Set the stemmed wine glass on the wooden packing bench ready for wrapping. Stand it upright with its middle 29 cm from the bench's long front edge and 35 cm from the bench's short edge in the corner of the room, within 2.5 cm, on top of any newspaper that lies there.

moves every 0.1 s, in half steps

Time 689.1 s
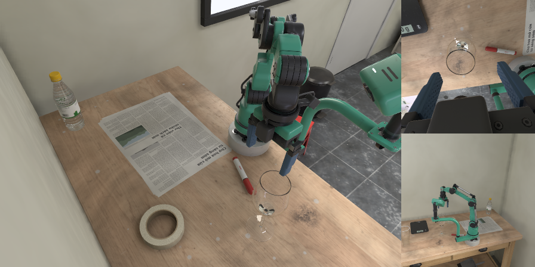C545 R532600333500600500440500580076

hold
R502500500500496500500
R502500502498492500500
R504500502496486502500
R508502502494478504500
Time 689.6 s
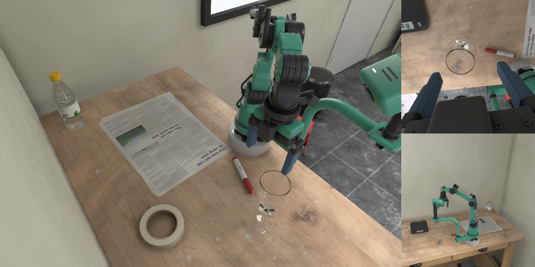C545 R533600333499600498434501575076

R510504504492470504500
R510506506490466504500
R510508506490466504500
R512510504492466504500
R512514504492466506500
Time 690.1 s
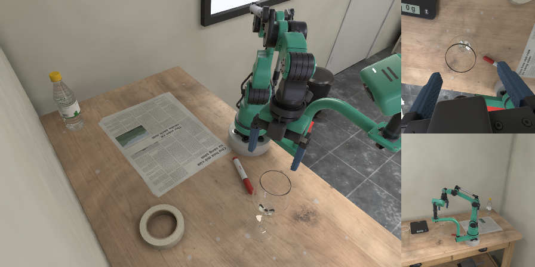C545 R536602334497599490415503552076

R512516504490464506500
R512518504490464504500
R512520504492466504500
R512522506492466504500
R512524506490464504500
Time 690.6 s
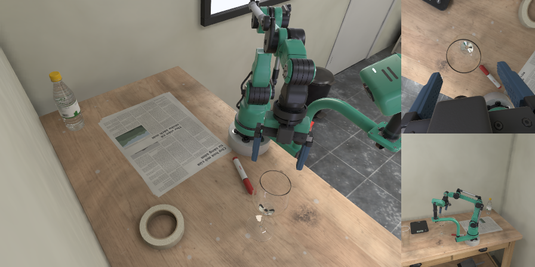C545 R539608335498598480403502522076

R512524504490468504500
R510524504492470504500
R508520504494476502500
R506514502496484502500
R504506502498492502500
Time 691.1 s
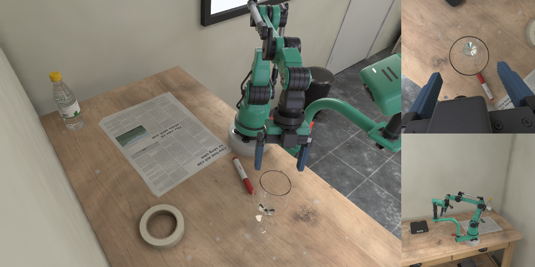C545 R541613336500597474400500501076

R502502500
hold
hold
R500502500
R498510496
R496518492
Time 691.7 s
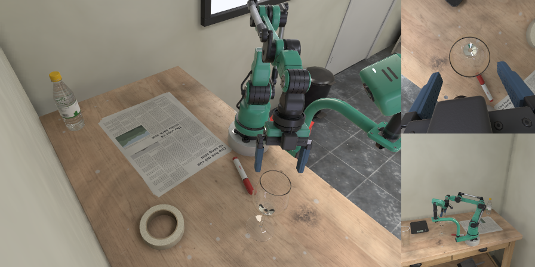C545 R541614335500597474400500501076

R494524490500502500500
R496528488
R498530490
R500530490500500500496
R500524492
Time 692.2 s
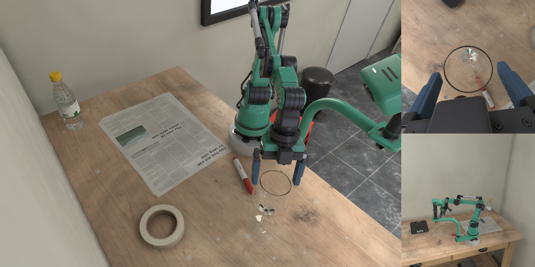C545 R540621333499597474400500501076

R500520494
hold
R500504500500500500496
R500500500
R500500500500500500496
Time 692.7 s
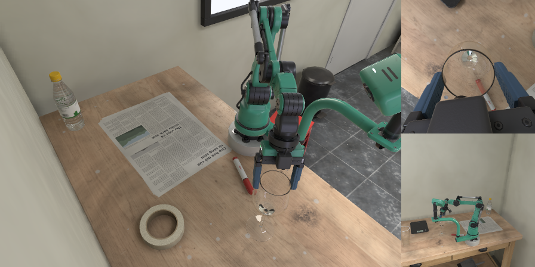C545 R540623332499597474400500501067

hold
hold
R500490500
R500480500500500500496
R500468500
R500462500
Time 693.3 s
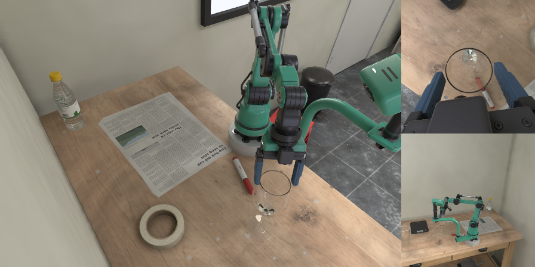C545 R540618332499597474400500501067

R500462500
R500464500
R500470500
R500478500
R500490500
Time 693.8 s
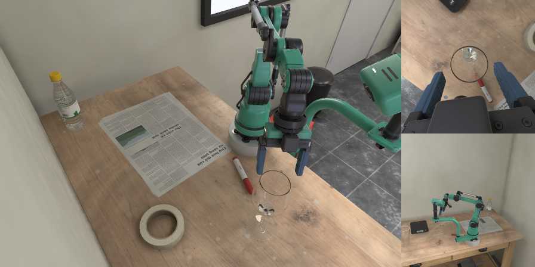C545 R540611332499597474400500501067

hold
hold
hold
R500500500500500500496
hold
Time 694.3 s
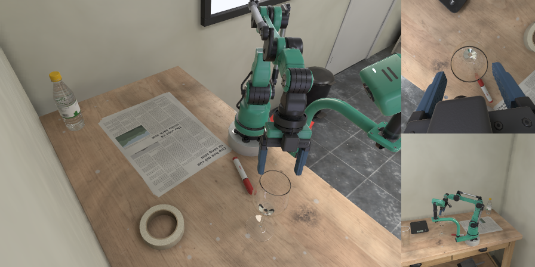C545 R540611332499597474400500501063

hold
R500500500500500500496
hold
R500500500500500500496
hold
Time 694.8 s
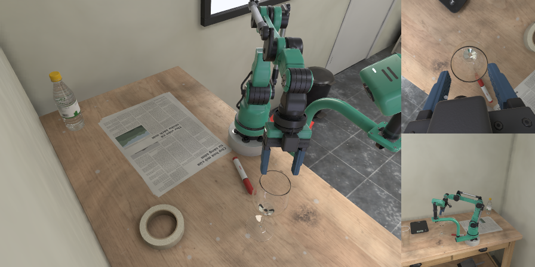C545 R540611332499597474400500501051

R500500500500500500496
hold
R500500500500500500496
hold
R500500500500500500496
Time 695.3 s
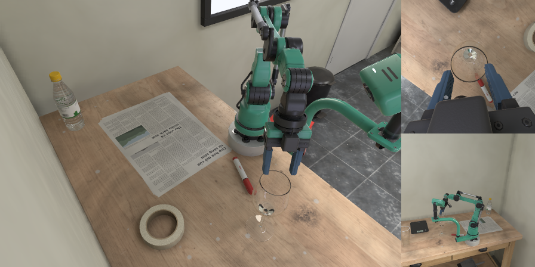C545 R540611332499597474400500501039

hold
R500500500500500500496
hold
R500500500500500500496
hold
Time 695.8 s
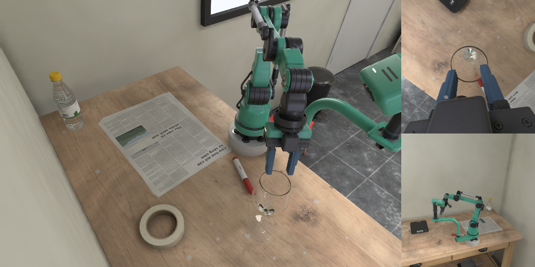C545 R540611332499597474400500501031

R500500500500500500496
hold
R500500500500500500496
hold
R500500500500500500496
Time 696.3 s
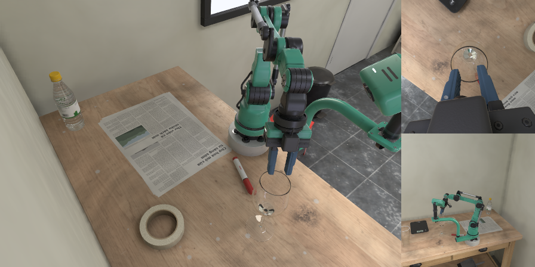C545 R540611332499597474400500501023

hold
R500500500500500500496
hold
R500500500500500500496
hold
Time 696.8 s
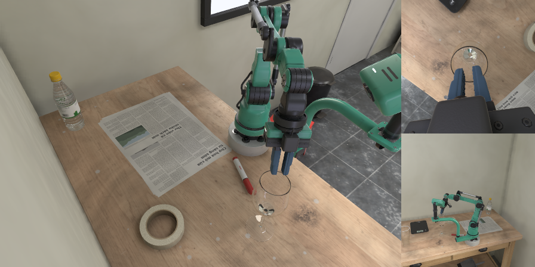C545 R540611332499597474400500501011

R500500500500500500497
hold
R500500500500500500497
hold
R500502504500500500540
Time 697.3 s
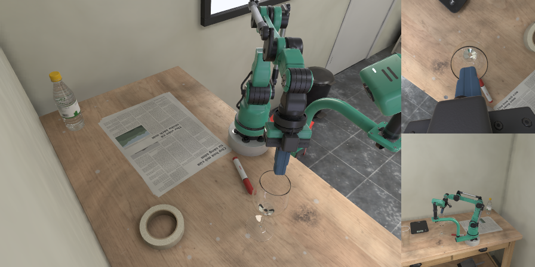C545 R540611332499597474400500501000

R500508512500500500540
R500514516500500500540
R500516514500500500540
R500512510500500500540
R500506506500500500540
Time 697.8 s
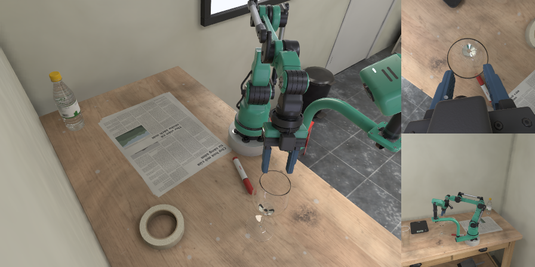C545 R540614336499597474400500501050

R500502500500500500537
hold
R500500500
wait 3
R500508496
R500516492
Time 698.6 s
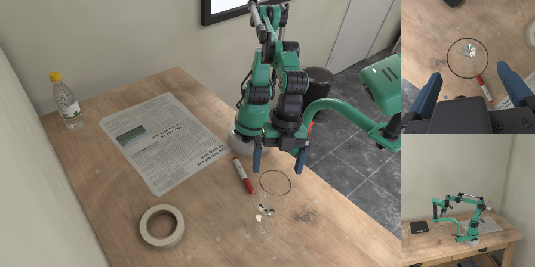C545 R540614336499597474400500501076

R500522490
R500524492
R500526492
R500526492500500500496
R500522494
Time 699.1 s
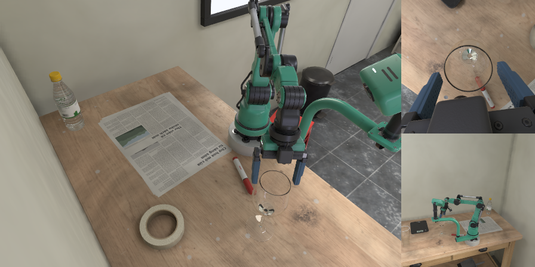C545 R540620333499597474400500501076

R500516496
R500508496500500500496
hold
R500500500500500500496
hold
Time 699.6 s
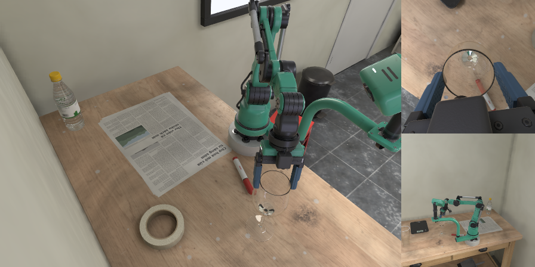C545 R540623332499597474400500501067

hold
hold
R500492500500500500496
R500480500
R500468500
R500462500
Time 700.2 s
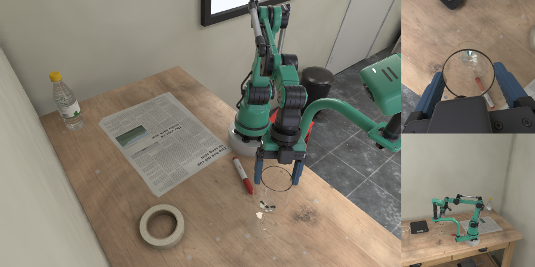C545 R540618332499597474400500501067

R500460500
R500462500
R500470500
R500478500
R500488500
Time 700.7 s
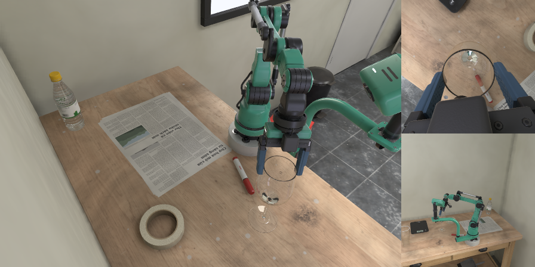C545 R540611332499597474400500501067

hold
hold
R490500506500506500500
R478500512500512500500
R462498520500518500500
R450498529500524500500
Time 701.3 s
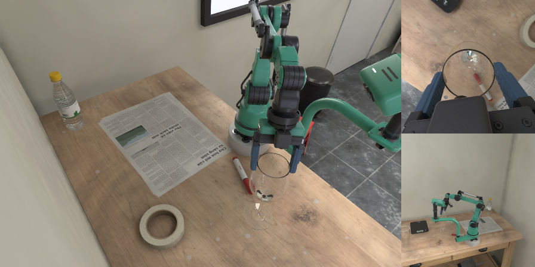C545 R536611335498597474400500509067

R436500537500530500500
R426500545500534500500
R423500551500538500500
R425498555500538500500
R425498557500538500500
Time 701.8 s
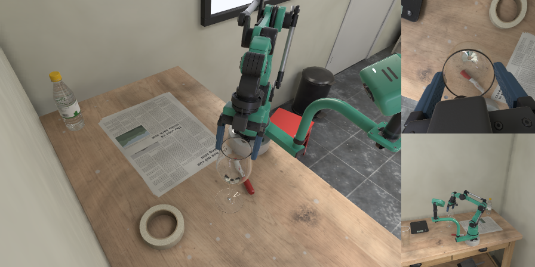C545 R517611346490596476408500538067

R427500559502540500500
R429500563502540500500
R431500565500540502500
R435498567500538502500
R437498571500538500500
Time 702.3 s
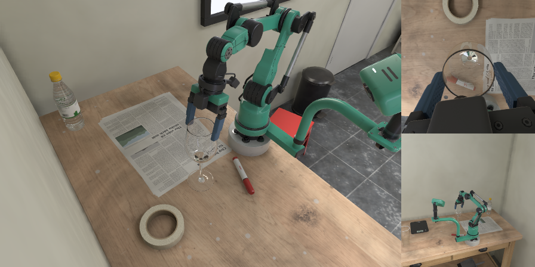C545 R499611363482597481427500568067

R439498573500538500500
R441500575500540500500
R445500577502540500500
R449500577502538500500
R449498581500538500500
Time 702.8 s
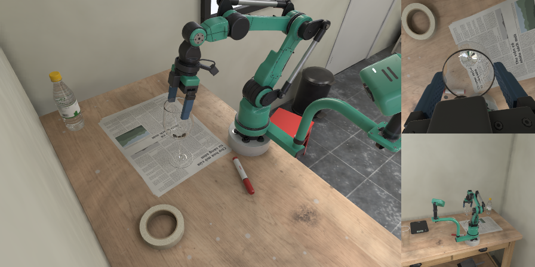C545 R484611382477597488454500589067

R451498583500540500500
R455500584500540500500
R459502582502538502500
R463504580502536502500
R469506574502532500500
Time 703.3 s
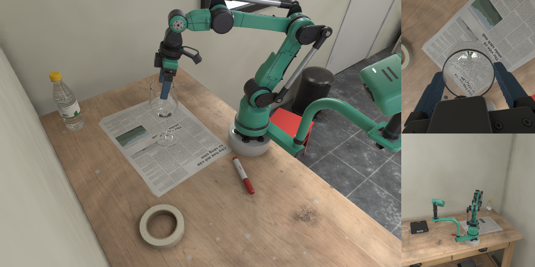C545 R473611403474597496486500599067

R473512568500530500500
R479520558500526500500
R484530546500522500500
R488534534500516500500
R494532518
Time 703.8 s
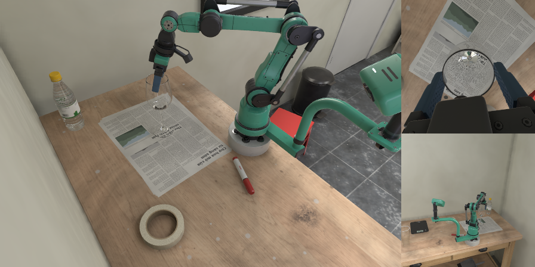C545 R468617417474597502508500600067

R498526506
R500520500
R500514500
hold
hold
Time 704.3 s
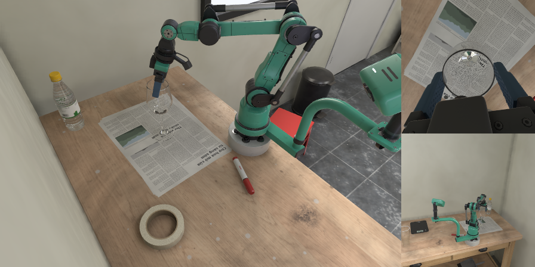C545 R468622418474597502509500600067

hold
R500500500500500500510
hold
hold
hold
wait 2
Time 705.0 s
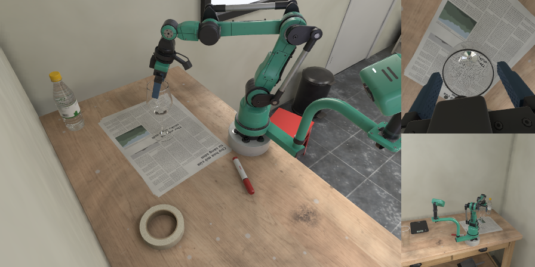C545 R468622418474597502509500600076

R500492500
R500480500
R500462500
R500442500
R500426500
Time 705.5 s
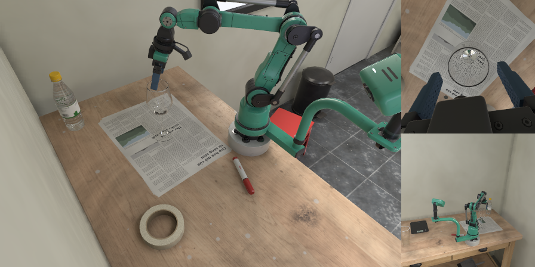C545 R468613418474597502509500600076

R500412500
R500412500
R500422500
R500440500
R500456500
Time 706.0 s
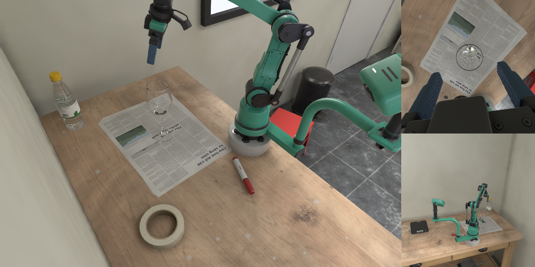C545 R468593418474597502509500600076

R500474500
R498490500
hold
R500500500
hold
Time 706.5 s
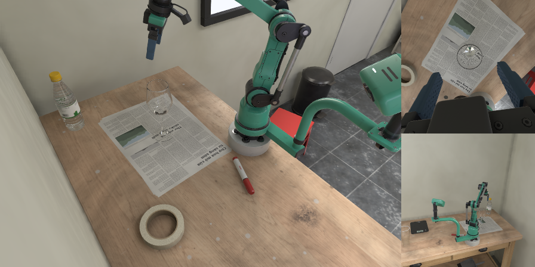C545 R468591418474597502509500600076

hold
hold
hold
hold
hold
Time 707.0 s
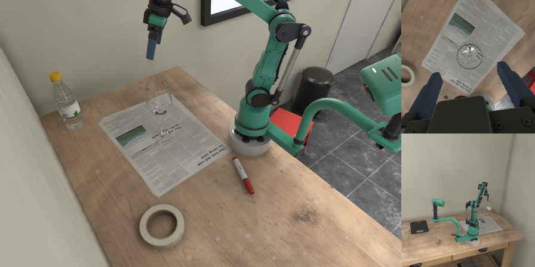C545 R468591418474597502509500600076

done
